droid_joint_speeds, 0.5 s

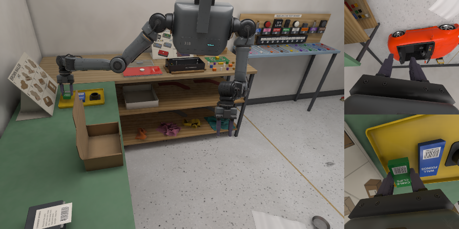R joints 15 38 84 56 33 -96 -137, 147 -827 876, 25 2 -97, -31 95 -6, 44. L joints 16 4 -19 105 -17 -94 34, 559 126 970, 46 3 -89, 1 100 4, 44. Torso joints 485. Base. Camera 1406 -97 1632, -83 -2 -56, -6 100 5

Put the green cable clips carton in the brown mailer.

[-0.05, -0.63, -0.38, 1.02, 0.50, -0.09, 0.46, 0.58, 0.00, 0.00, 0.00, 0.00, 0.00, 0.00, 0.00, 0.53, 0.000, 0.000, 0.000, 0.000]
